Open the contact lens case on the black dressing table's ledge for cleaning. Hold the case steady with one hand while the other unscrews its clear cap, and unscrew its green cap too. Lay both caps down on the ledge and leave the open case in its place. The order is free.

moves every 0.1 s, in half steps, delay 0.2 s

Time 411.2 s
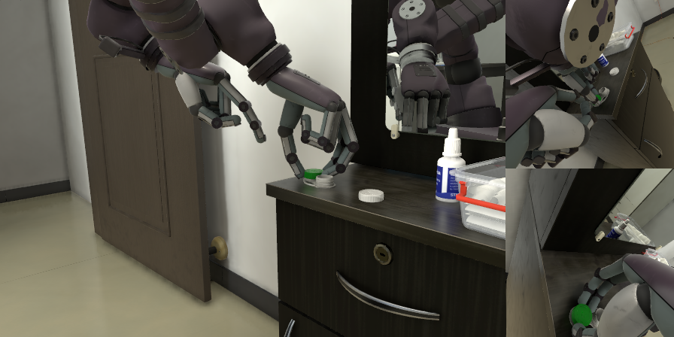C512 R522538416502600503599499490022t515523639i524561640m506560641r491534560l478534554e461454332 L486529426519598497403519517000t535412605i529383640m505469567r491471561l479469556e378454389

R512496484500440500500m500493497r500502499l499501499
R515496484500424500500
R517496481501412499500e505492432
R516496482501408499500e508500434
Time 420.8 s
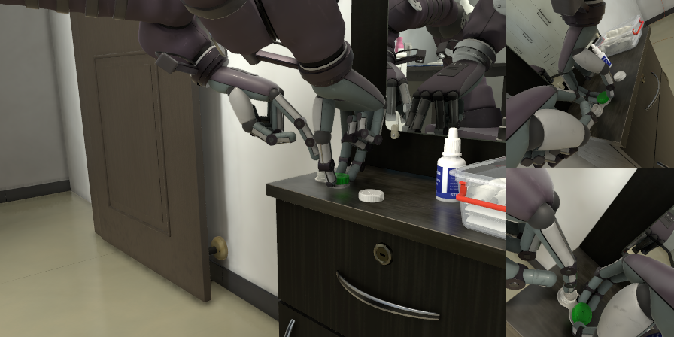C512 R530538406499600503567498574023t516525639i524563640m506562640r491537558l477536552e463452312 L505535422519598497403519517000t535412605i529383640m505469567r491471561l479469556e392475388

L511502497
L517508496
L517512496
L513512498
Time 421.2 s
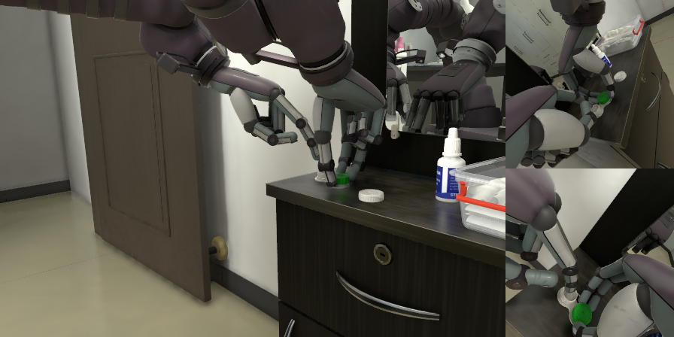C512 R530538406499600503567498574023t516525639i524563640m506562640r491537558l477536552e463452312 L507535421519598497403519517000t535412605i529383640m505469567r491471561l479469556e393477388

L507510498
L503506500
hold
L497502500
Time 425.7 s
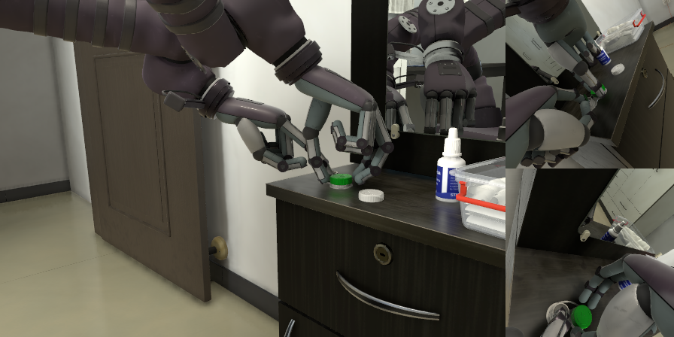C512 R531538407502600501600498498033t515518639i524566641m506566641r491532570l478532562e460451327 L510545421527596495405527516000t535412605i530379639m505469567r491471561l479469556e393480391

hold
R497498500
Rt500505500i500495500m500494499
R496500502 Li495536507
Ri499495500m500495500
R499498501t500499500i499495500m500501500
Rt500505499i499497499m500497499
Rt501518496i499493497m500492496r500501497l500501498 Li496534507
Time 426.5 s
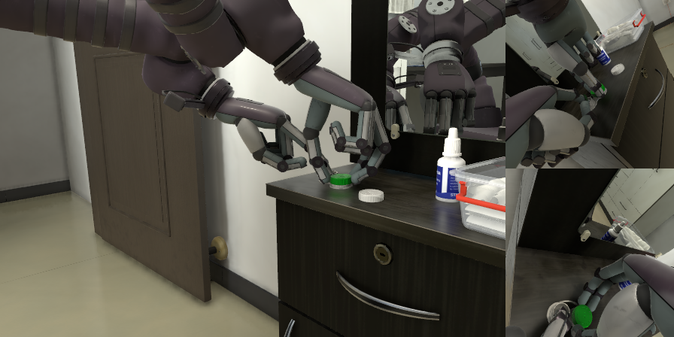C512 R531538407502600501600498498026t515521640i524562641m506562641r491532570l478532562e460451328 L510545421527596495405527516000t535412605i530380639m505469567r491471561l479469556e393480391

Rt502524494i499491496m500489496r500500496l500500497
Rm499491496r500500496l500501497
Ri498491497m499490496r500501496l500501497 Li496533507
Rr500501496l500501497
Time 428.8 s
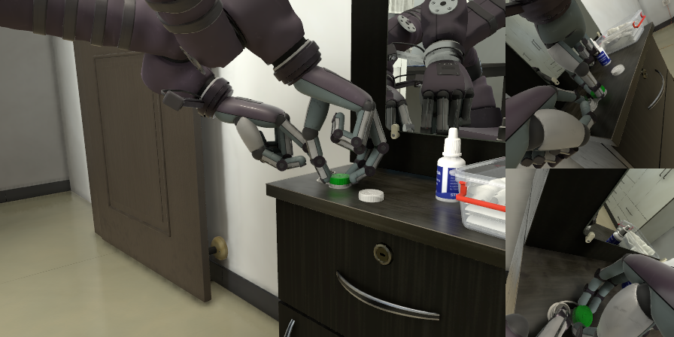C512 R530538407502600501600498506021t516524639i523560640m504560640r491536558l477535552e460451326 L510545421527596495405528516000t535412605i530381640m505469567r491471561l479469556e393479391

Li496531506
hold
hold
R497498500500496500500t502544481i497477490m501477489
R496498499500494500500
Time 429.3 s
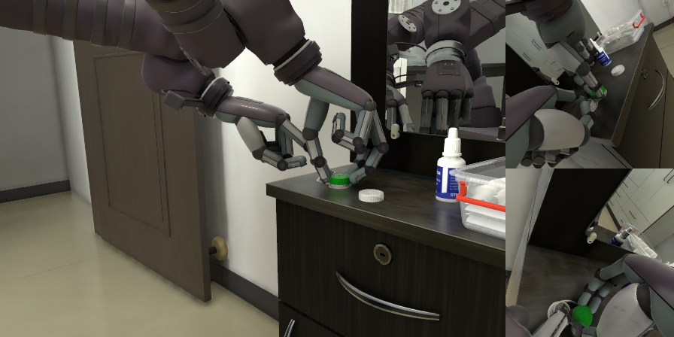C512 R530538407502600501600498508021t517524639i523560640m504560640r491536558l477535552e460450326 L510544421527596495405528516000t535412605i529382640m505469567r491471561l479469556e393479391

R496498499500490500500t501544481
R497498500500490500500 L487544499
R496498502500488500500
R496498502500488500500
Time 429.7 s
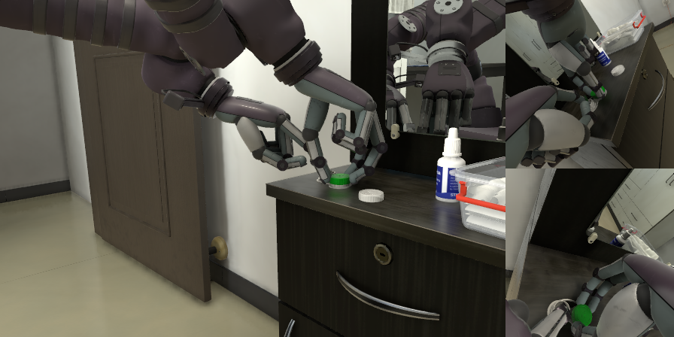C512 R530538407502600501599498511020t517525639i526559640m506560641r491536558l477535552e459450325 L510544421527596495405528516000t535412605i529382640m505469567r491471561l479469556e393479391

hold
Li496530506
hold
R496498502
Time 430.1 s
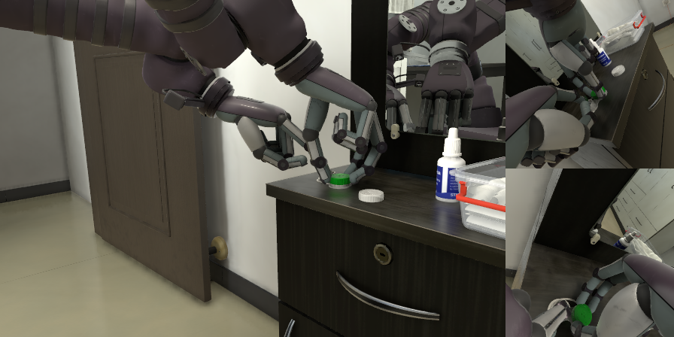C512 R530538407502600501599498516020t518525639i526559641m506560641r491536558l477535552e459450324 L510544421527596495405528516000t535412605i529383640m505469567r491471561l479469556e393480391

Li496529506
hold
R496498502500496500500
R496498502500494500500 Li497529507
R494498500500490500500 Li497528507
R494498500500488500500t498543481i493476489 L487546499
R493498502500488500500
R493498502500488500500 Li496528506
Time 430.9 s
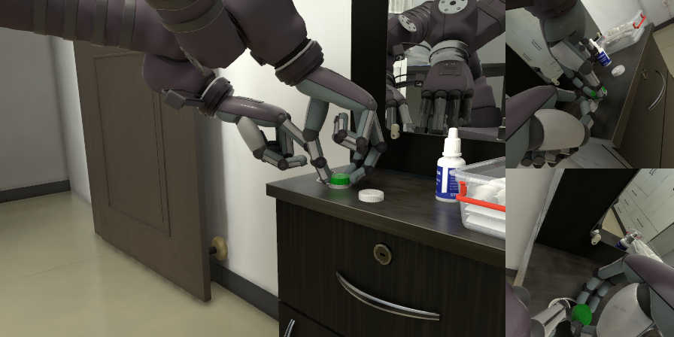C512 R530538407502600501598498518020t519525639i526560641m506560641r491536558l477535552e459449324 L510544421527596495405528516000t535412605i530383641m505469567r491471561l479469556e393480391

R494498500500490500500e502502489 L487546499
hold
Rt496542482i497473488m500477487 Li496526505
hold
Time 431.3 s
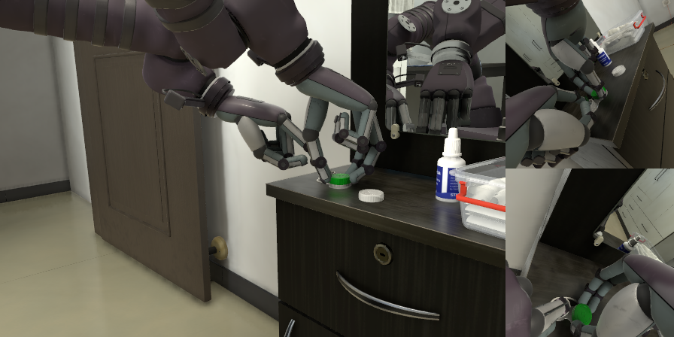C512 R530538407502600501597497524021t519525639i523562641m506560641r491536558l477535552e459449322 L510544421528596495405528516000t535412605i530384641m505469567r491471561l479469556e393480391

hold
Li496524505
R492498503501496501500t496544480i493473488m496476487
R492498503501494501500t497546479m496475486 L486546498i496523505
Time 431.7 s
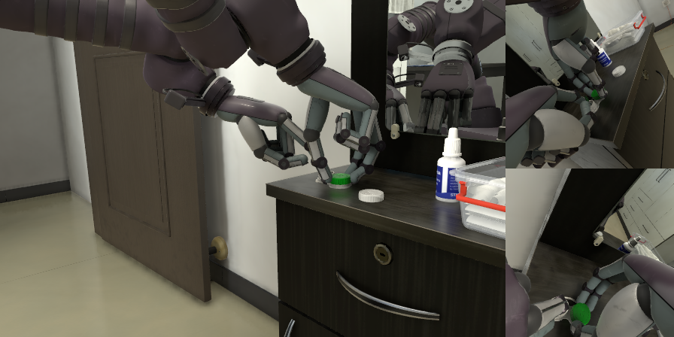C512 R530538406502600501597498524021t519525639i527561641m509561641r491536558l477535552e460450322 L510544421528596494405528516000t535412605i530385641m505469567r491471561l479469556e393480391

R492500503500492500500i493472487m497474485 L489546498
R492500500500492500500m501473484 Li495522506
R493500499500492500500t502543480i492473487m502472483
R493500499500492500500t503543480i489478489m501470483 L489546498
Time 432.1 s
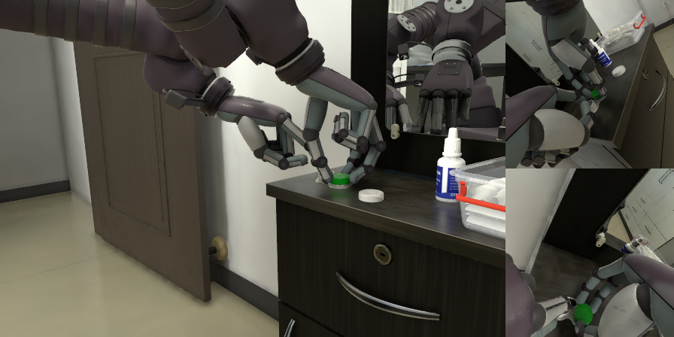C512 R530537407502600501597498526018t514527639i529559641m503561641r491536558l477535552e460449322 L510544421528596494405528516000t535412605i530385641m505469567r491471561l479469556e393480391

R492500500500492500500 L491546498i495521505
Rt503541480i491474487m501470483 Li495520505
R493506499499496501500t507539480i493477489m499471484 Li496519505
Li496518504
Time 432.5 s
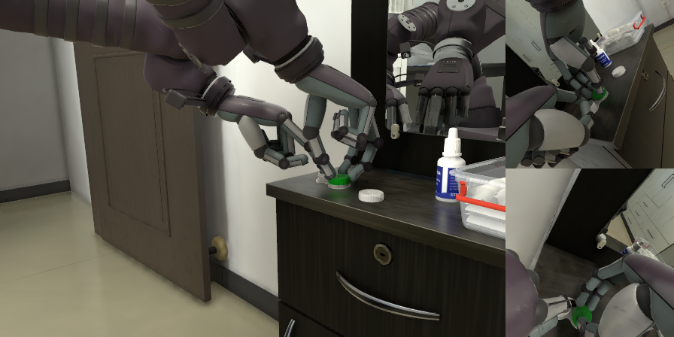C512 R529536407502600502596497529013t512532638i526557640m507563643r491536558l477535552e459449321 L511544421528596494406528517000t535412605i529385641m505469567r491471561l479469556e393481391

hold
Rm507478487 Li496517504
Li496516504
Rt508535483i494479490m507479488r500500501l500500501 L487546499
R499508499t505516494i497490496m508490495r500498505l500498504 L486546498i496515504
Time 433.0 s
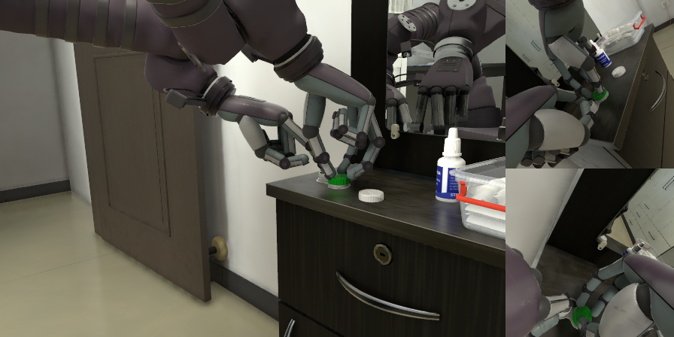C512 R529536407503600502595497531010t512533638i526558640m498558640r491536558l477535552e459449320 L511544421527596494406528517000t535412605i530385641m505469567r491471561l479469556e393481391

R499506499t504493501i498503500m508503499r500496508l500498505 L486546498
R500504500t502484502i498508501m506507500r500498507l501496508 L484544497
Rt501482502i498509501m504507499r500499507l500498507 Li497517505
Rt500484502i499509501m502506500r500499505
Rt500496500
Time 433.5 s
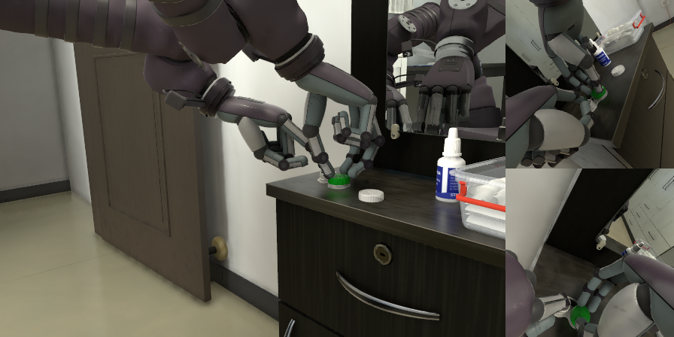C512 R529536407502600502595497531025t515524639i524562640m506564640r491533566l478532559e459449321 L510545421527596495405527517000t535412605i528381639m505469567r491471561l479469556e393480391

Rt500501500i500499500m500501500
R500498500500504500500t500503500m499498500 Li498521506
R500500500500510500500 Li498521507
R503500500500520500500
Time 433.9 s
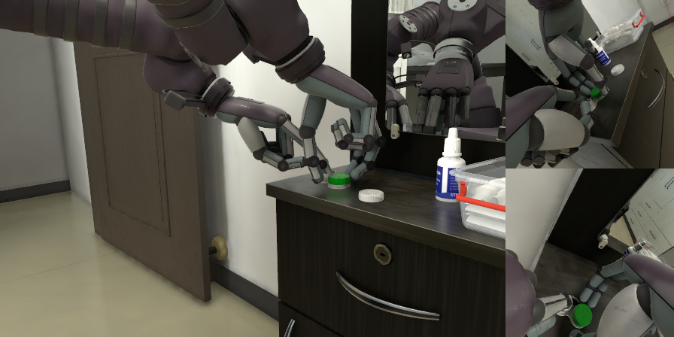C512 R529537407502600501595498530037t515516640i524567641m507568640r491532570l478532562e459449321 L510545421527596495405527516000t535412605i528380639m505469567r491471561l479469556e393480391

R503502500500528500500 Li498522507
R503502500500532500500 L487542496
R500502500500536500500 Li499522506
R501502499500534500500
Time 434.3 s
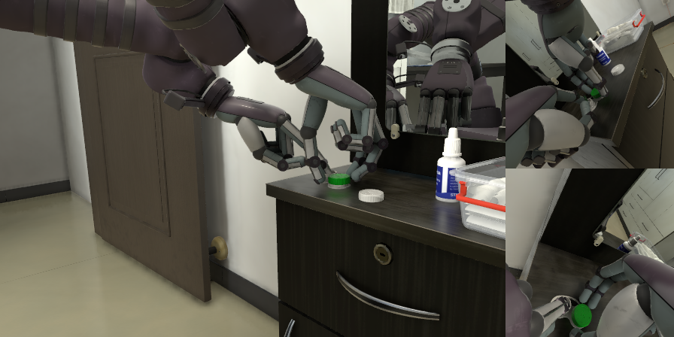C512 R530537407501600501598498518035t515517640i524566641m506566640r491532570l478532562e459450323 L510545421527596495405527516000t535412605i529380640m505469567r491471561l479469556e393480391

R500502500500528500500
R501500499499520499500 Li498523506
Li498524507
Li498525507
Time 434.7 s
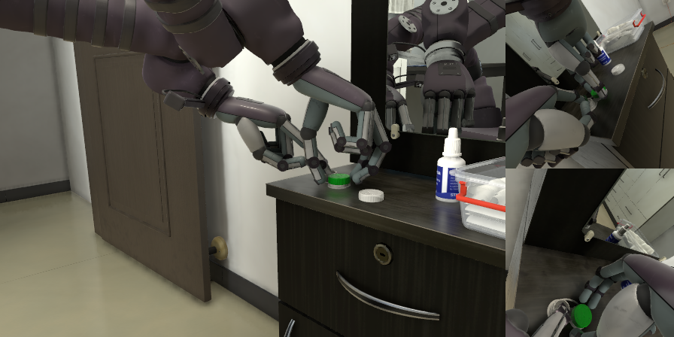C512 R530538407501600501600498502035t515517640i524566641m506566640r491532570l478532562e460451326 L510545421527596495405527516000t535412605i529380639m505469567r491471561l479469556e393480391

R500500500500502500500
Li498526507
hold
Li498527507
hold
Rt500501500i500499500 Li498528507
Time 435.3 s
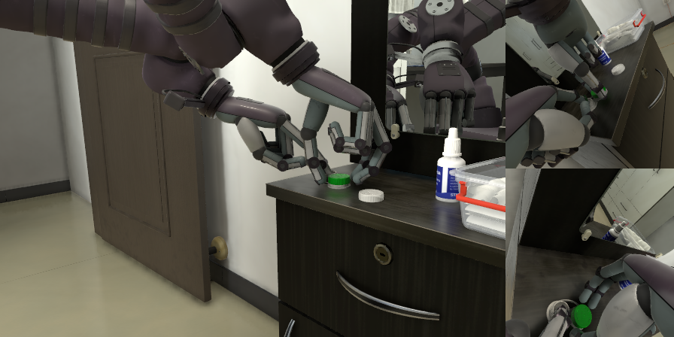C512 R530538407502600501600498499035t515517640i524566641m506566640r491532570l478532562e460451327 L510545421527596495405527516000t535412605i530380639m505469567r491471561l479469556e393480391

R497498500501496499500t500506499i500497499m500498499r500500499
R496498502504494498500t500501500i500499500m501500500r500501500 Li498529506
R497498503506492497500t500506499i500496499m500497499r500500499l500500499
R497500503504492498500t500499500i500501500m500500501r500500501l500500501
Ri500501500 Li498529507
R499498499501496499500l500500501
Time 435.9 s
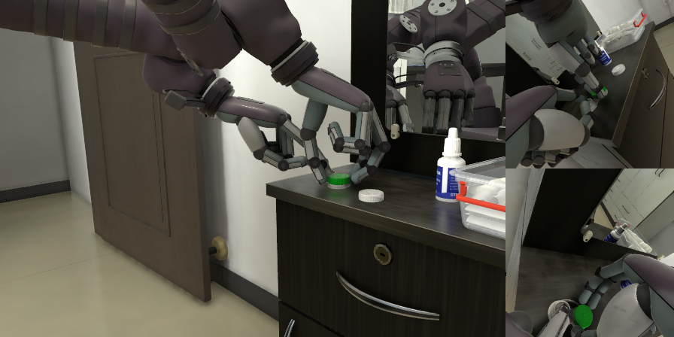C512 R530538407503600503600497502028t515521639i524563640m506564640r491532569l478532562e459450326 L510545421527596495405527516000t535412605i530381639m505469567r491471561l479469556e393480391

hold
Li497530507
hold
R499498501 Li497531507
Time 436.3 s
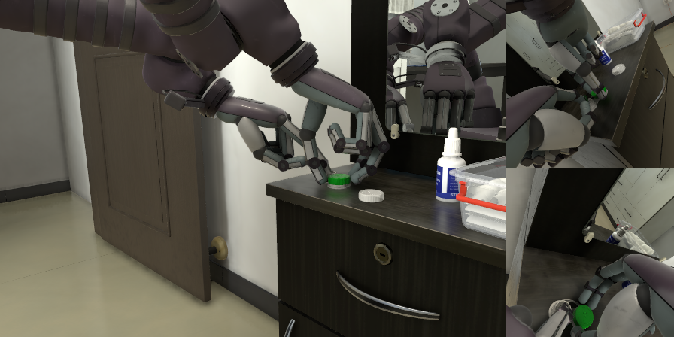C512 R530538407503600504600497504031t515519639i524565640m506565641r491532570l478532563e459450325 L510545421527596495405527516000t535412605i530381639m505469567r491471561l479469556e393480391

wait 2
Li497531507
hold
R500500500
Rt500505500i500495500m500495500
hold
Rt500505500i500495500m500495500
R499500499t500499500i500495500m500500499
Rt500505499i499497499m500496498l500500499
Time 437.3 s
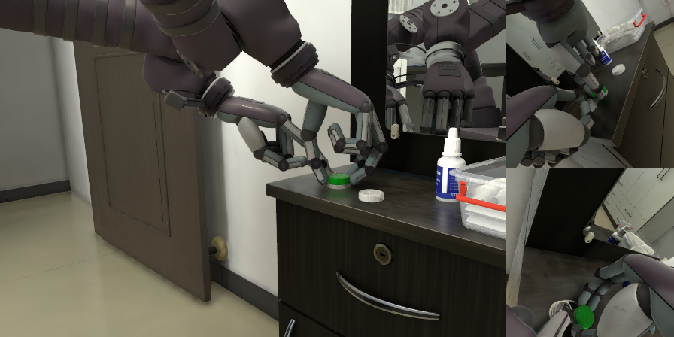C512 R530538408503600504600497504025t515522640i524561641m506562641r491532570l478532563e459450325 L510545421527596495405527516000t535412605i530381639m505469567r491471561l479469556e393480391

R499500499t501519495i498492497m500490496r500501497l500501497
Rt502531490i497487494m499484493r500500496 Li497530507
Rt501525493i498489496m499487495r500500496l500501497
Rr500500496l500501497
Rt502527492i498487495m500485494r500501496l500501497
Rt502530490i498486494m500483493l500501497
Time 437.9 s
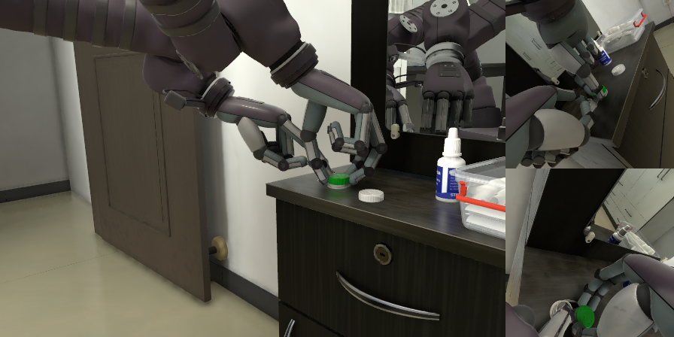C512 R530538408503600504600497504021t516524639i523559640m506562640r491532566l477533559e459450326 L510545421527596495405527516000t535412605i530381639m505469567r491471561l479469556e393480391

Rt502533488i498484494m500482492r500501497l500501497
Rr500501497l500501497
Ri497485494m499482492r500501497l500501497 Li498530507
Rr500501497
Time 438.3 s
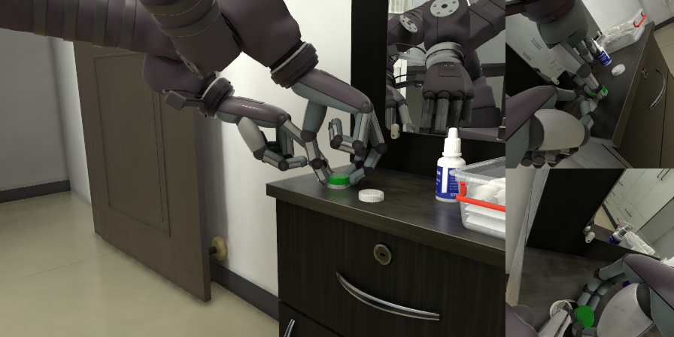C512 R530538408503600504600497504021t516524639i524558640m507561640r491534562l477534555e459450326 L510545421527596495405527516000t535412605i530381639m505469567r491471561l479469556e393480391

Rr500501498l500501498
hold
Rr499502499 Li497529507
hold
hold
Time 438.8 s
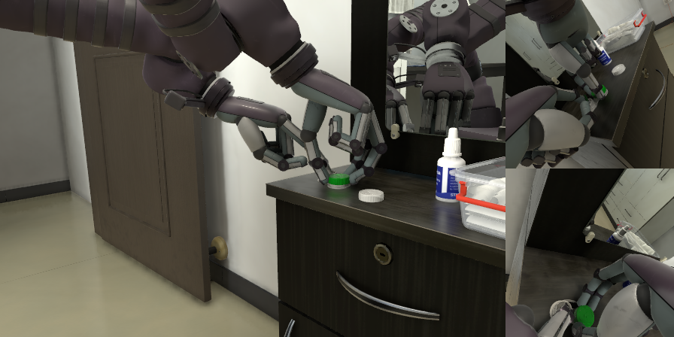C512 R530538408503600504600497504021t516524639i524558640m507561640r490537558l477536552e459450325 L510545421527596495405527516000t535412605i530381639m505469567r491471561l479469556e393480391

R499498499500496500500t502535487i497484493m499481491 L487542496
R499498499500492500500
R499498499500488500500
R499498499500486500500i496484493
R499498499500484500500 L487542499
R499498499500484500500
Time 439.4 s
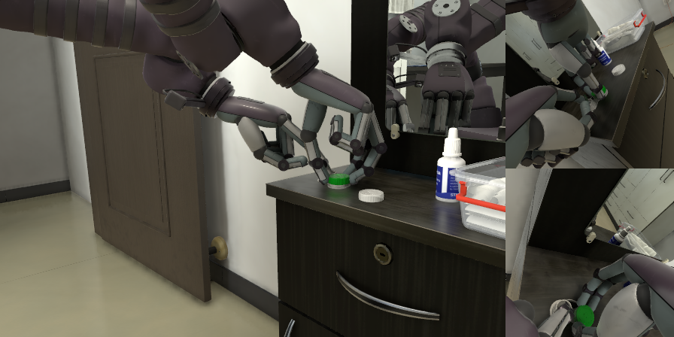C512 R530538408503600504600497507020t517525639i525558640m506561640r490537558l477536552e459450325 L510545421527596495405527516000t535412605i530381640m505469567r491471561l479469556e393480391

hold
Li497528507
hold
L487544496
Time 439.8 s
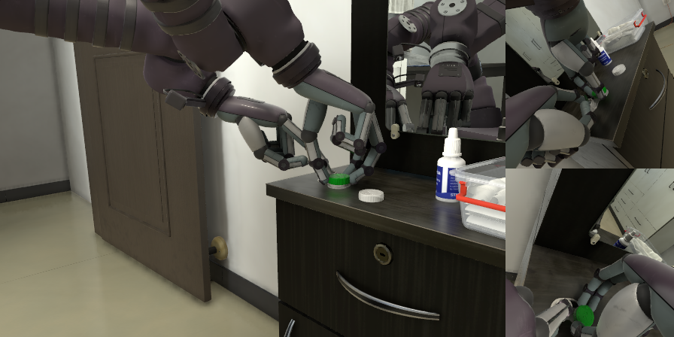C512 R530538408503600504599497515020t518525639i524559640m506561640r490537558l477536552e459449323 L510544422527596495405527516000t535412605i530382640m505469567r491471561l479469556e393480391

Rt498535487
Li496528507
R497498500500498500500
R497498500500494500500
R496498499500492500500 L486544498
R496498499500490500500
R496498499500488500500 L487544499
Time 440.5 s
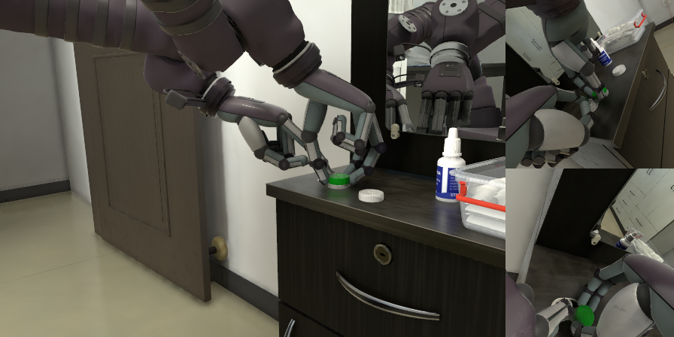C512 R530538408503600504599497517020t518525639i524559640m506561640r490537558l477536552e459449323 L510544421527596495405528516000t535412605i530382640m505469567r491471561l479469556e393481391

R496498499500488500500 Li496528506
R496498499500490500500t496534487
hold
Li495527506
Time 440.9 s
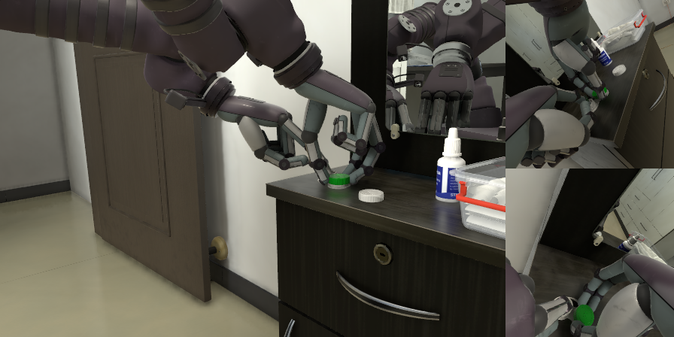C512 R530538407503600504597496522020t519525639i524559640m506561640r490537558l477536552e459449322 L511544422527596495405528516000t535412605i530383640m505469567r491471561l479469556e393481391

hold
hold
R496498499500494500500 Li495526506
R496498499500492500500t495535486i497481492 L487544499
R496498499500490500500
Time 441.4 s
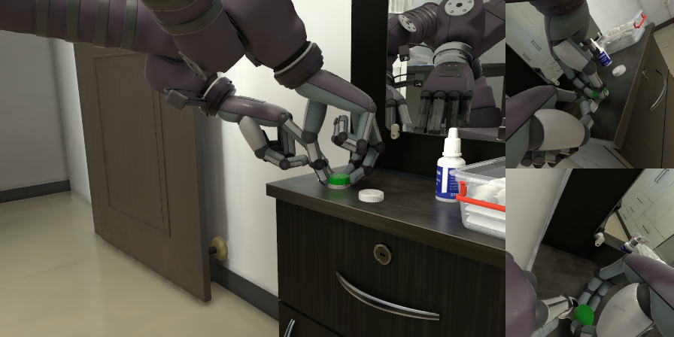C512 R530538407503600504597496524020t519525639i524560640m506561640r490537558l477536552e459449322 L511544421527596495405528516000t535412605i530383641m505469567r491471561l479469556e393481391

R496498499499490501500 L489544501
R496498499499490501500t494535486 Li495525505
R496498499500490500500 Li495525505
Li495524505
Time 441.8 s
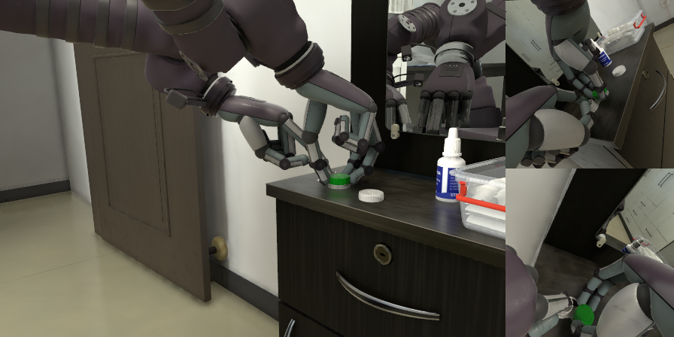C512 R530538407503600504596496528020t519526639i525559640m506561640r490537558l477536552e459449321 L511544421527596494405528517000t535412605i530384641m505469567r491471561l479469556e393481391

Li495523505
Rt493534486m500480491 Li495522505
hold
Li494521505
hold
R496498499500496503500 Li494520505
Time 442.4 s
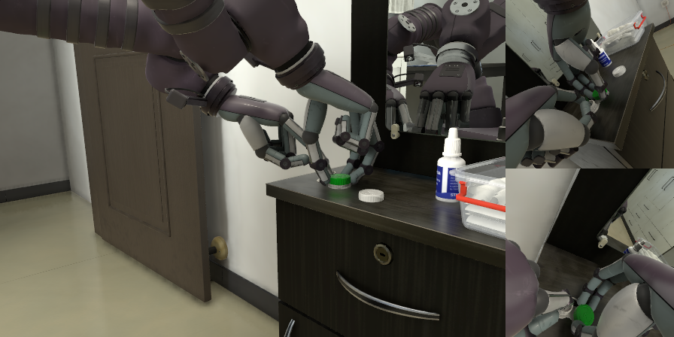C512 R530538407503600504595496530020t518526639i525559640m506562641r490537558l477536552e459448320 L511544421527596494405528517000t535412605i530385641m505469567r491471561l479469556e393482391

R494498497500494503500
R494498497500492503500 L487544502i494519505
R493498499500490500500
R493498499500488500500 L489544503i494519505
R493500499500488500500 Li494518505
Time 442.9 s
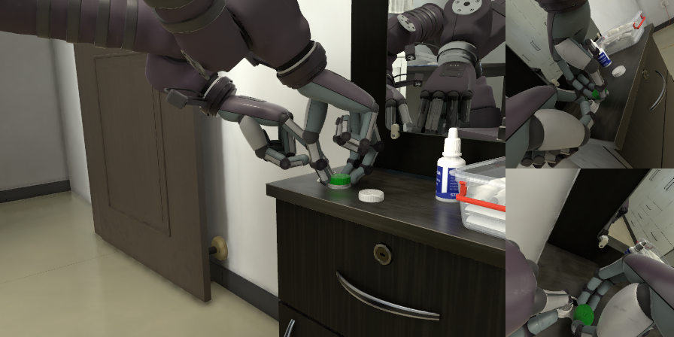C512 R529538407502600505595496532020t518526639i525560640m506562641r490537558l477536552e459448320 L511544421527596494406528517000t535412605i530385641m505469567r491471561l479469556e393482392

hold
R493500499 Li494517505
Rt494534487i495479491m499479490e504502493
Li494516505
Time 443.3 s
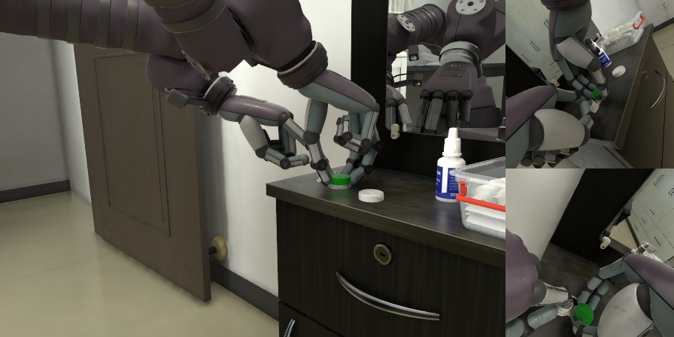C512 R529538407503600505593496536020t516526639i525561641m506562641r490537558l477536552e458448319 L511544422527596494406528518000t535412605i530385641m505469567r491471561l479469556e393482392

R493500499499496501500
Li493516504
Li493515504
hold
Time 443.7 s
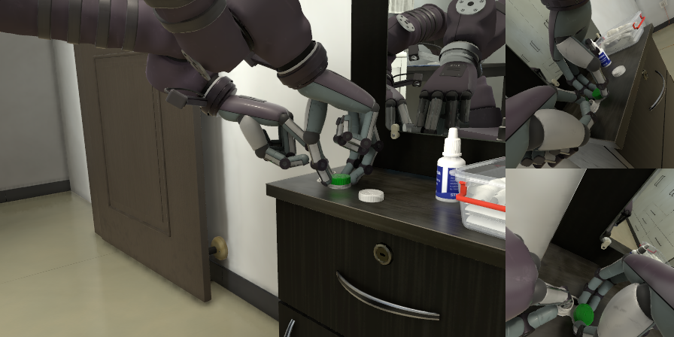C512 R529538407503600505593496537021t515526639i524561641m506562641r490537558l477536552e459448319 L511544422527596494406528518000t535412605i530384641m505469567r491471561l479469556e393482392

R493500499t496536485i496476489m500477489 Li493514504
Rt496537484i496475489
R493500499500494500500t496538484m500476488
Li493513504
R492500500500492503500 L489544501
R492500503500492503500
Li493512504
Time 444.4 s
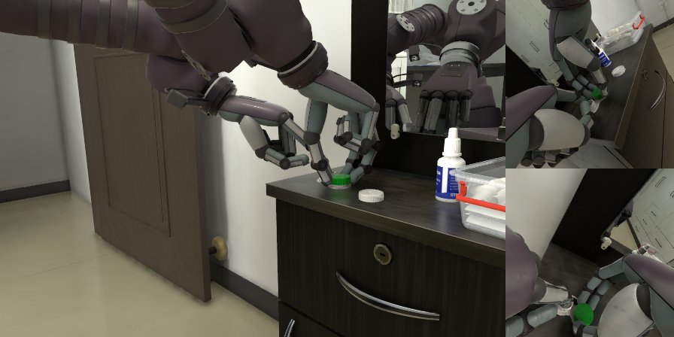C512 R529538407503600504592496538020t516526639i526561641m507562641r490537558l477536552e459448318 L511544422527596494406528518000t535412605i530384641m505469567r491471561l479469556e393482392

hold
Li493512504
Li493512504
hold
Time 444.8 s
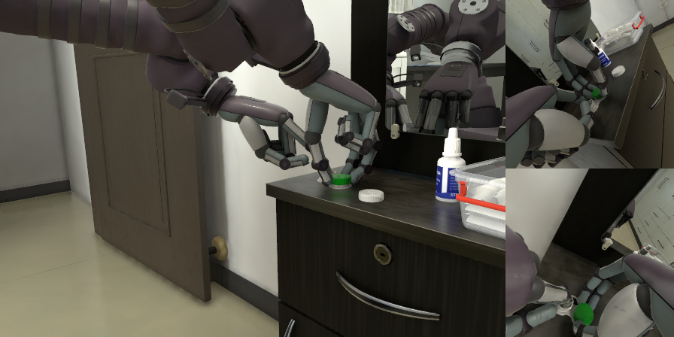C512 R530538407502600505592496539020t516527639i526561641m507562641r490537558l477536552e459448318 L511544422527596494406528518000t535412605i530384641m505469567r491471561l479469556e393482392

hold
R490500502499494501500t497541482i494474488m498475488 Li493511504
R489500501499492501500t498542481i494473487m498474487
R489500501500490500500
R490500502501490501500i492476488m499473486 Li493511503
R490500502501490501500
Ri491476488m499474487
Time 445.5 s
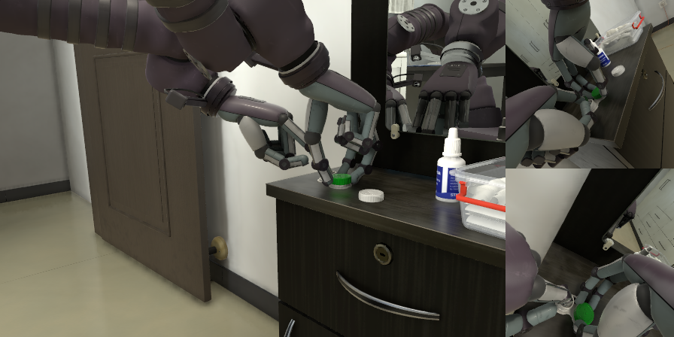C512 R529538407502600504591496541018t516528639i529558640m506563641r490537558l477536552e459448318 L511544422527596494406528518000t535412605i529383641m505469567r491471561l479469556e393482392

hold
hold
hold
R490500502500494503500t499542480i492473487m497471486
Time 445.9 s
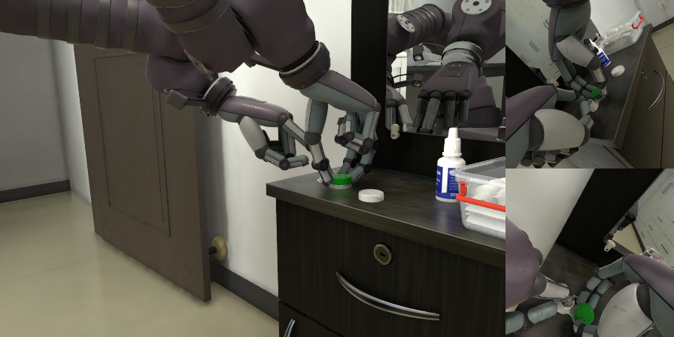C512 R529538407503600505590496543019t516528639i527560640m508564641r490537558l477536552e459448317 L511544421527596494406528518000t535412605i529383640m505469567r491471561l479469556e393482392

R489500501500492503500t499544478i492472486m497470485 Li493510504
R490500499499490501500 L490542502
R493500496499490501500t500543479i494471485m501468483
R494500495 L492538503
R494500495501494501500 L490538505i493515505
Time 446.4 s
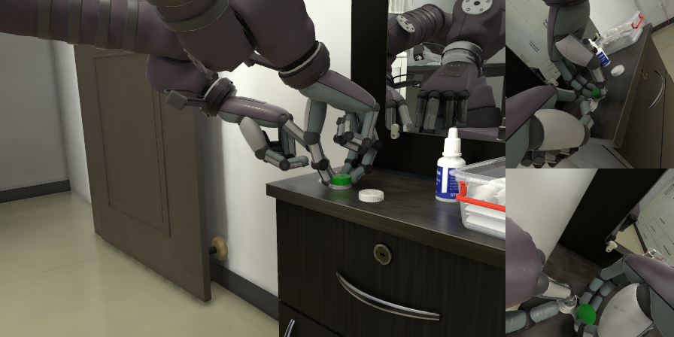C512 R529538407502600505589496545019t515528639i519561640m502564641r490537558l477536552e459448317 L511545421527596494406527518000t535412605i530380639m505469567r491471561l479469556e394482392

hold
Rt497544478i494474486m499469484 Li493516505
R493500499499496501500 Li493517505
hold
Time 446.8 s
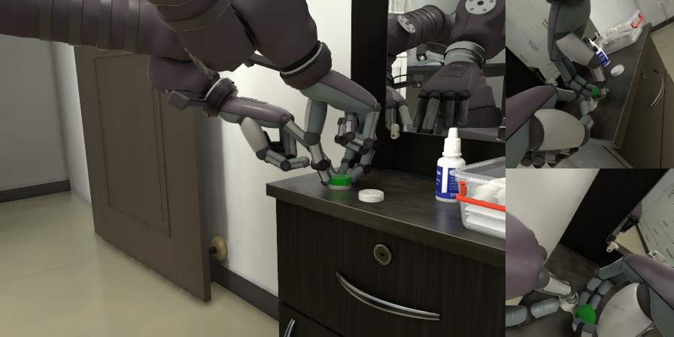C512 R529538406502600505588496548018t518528639i525558640m506564641r490537558l477536552e459448317 L511545421527596494406527519000t535412605i530380639m505469567r491471561l479469556e394483392

Rt496544478m496470485 Li493517506
hold
Li492518506
R490500502501500501500t494540482i493476489m496475489
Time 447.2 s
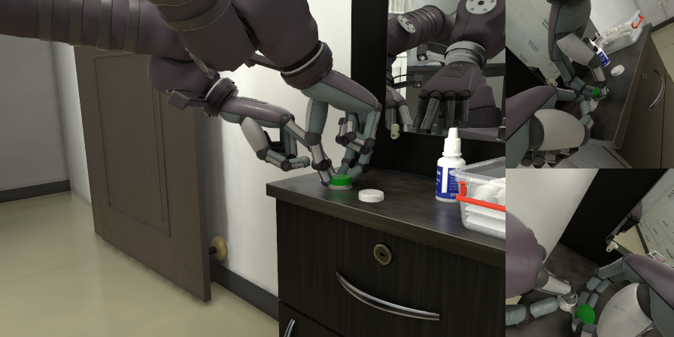C512 R529538406502600504588496548018t518528639i526558640m509564641r490537558l477536552e459448317 L511545421527596494406527518000t535412605i530380639m505469567r491471561l479469556e394483392

R493500502501506501500t493536484i494478490m496477490 L486540504i492519506
R497500503501512501500t493534486i495479491m497478491 L485540502
R501500501499516501500t495531488i496479491m499477490 L482540502i492520506
R501500501499516501500t497517495i497490496m500488496 L480538501
Rt501501500i499501500m500500501 L480538501
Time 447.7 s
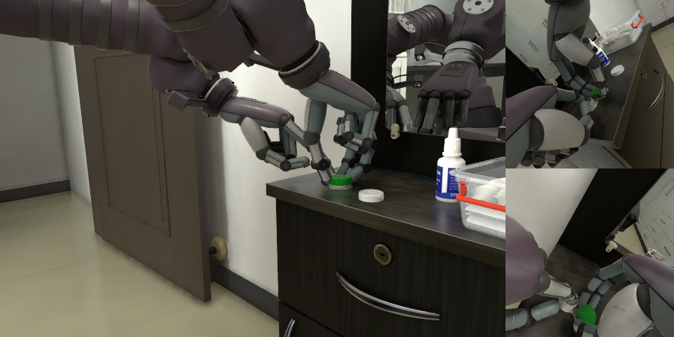C512 R529538407502600505590496543018t515528639i525558640m506564641r490537558l477536552e459448318 L511545421527596494405527518000t535412605i529379639m505469567r491471561l479469556e394482392

R500500497t503499499i500503500m500502500 Li494523507
R504502493t502498499i500505500m500504500
R505502494t501491500i500507500m500507499r500498503l500499502 Li496525508
Rt499491500i500508500r500498506l500497506 Li496526508
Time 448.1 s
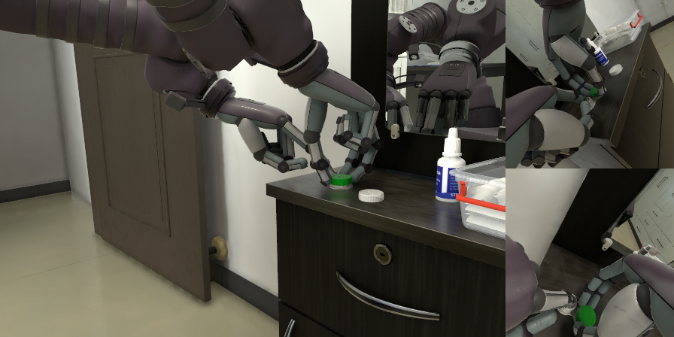C512 R529538407502600504592496538023t515525639i524560640m506566642r490537558l477536552e459448319 L510545421526596495405527518000t535412605i527377638m505469567r491471561l479469556e393481391

R503498497500504500500i500507500m500500499r501498506l501496507 Li496527508
R500498500500512500500t499499501i500505501m500495500r501499507l500498507 Li496528508
R499498501500522500500i500499501r501498506 Li496529508
R497498503500530500500i500496500m500497500r500498505l500500503 Li496530508
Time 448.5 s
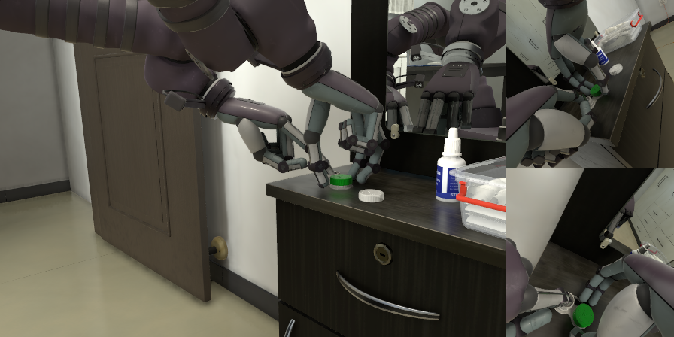C512 R530538406502600504593497538039t515516639i524569640m507572641r490535563l478533557e459449318 L510545421526596495405526517000t535412605i528376638m505469567r491471561l479469556e393481391

R497498503500536500500t500501500 Li496532508
R497498500499540499500 Li496533508
R497498500499542499500r500500501 Li496534508
R497498500499542499500 Li495534507
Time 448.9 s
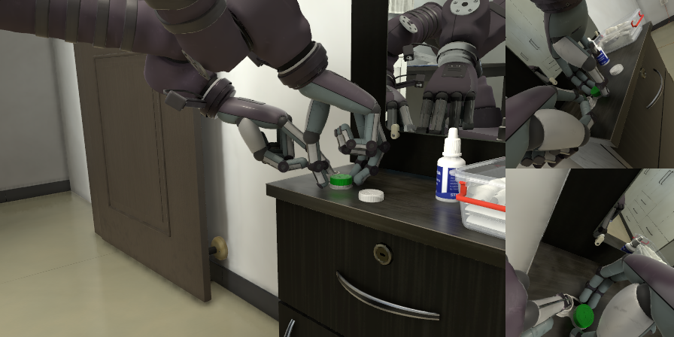C512 R530538406502600504597497524034t515517640i524567641m506566641r491532569l478532562e459449321 L510545421526596495405526517000t535412605i529377638m505469567r491471561l479469556e393481391

R499498501499538499500 Li495535507
R499498501499532499500
R499498501500524500500 Li497532507
Li497532506
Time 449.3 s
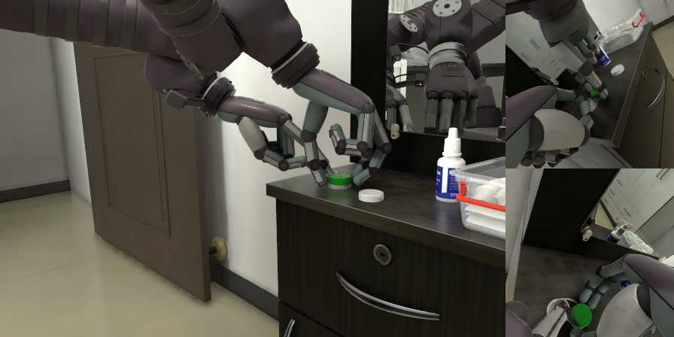C512 R530538406503600503600497501034t515518640i524566640m506566641r491532570l478532562e459450326 L510544421526596495405527517000t535412605i528382639m505469567r491471561l479469556e393480391

hold
Li497532506
L484542499i498531506
hold
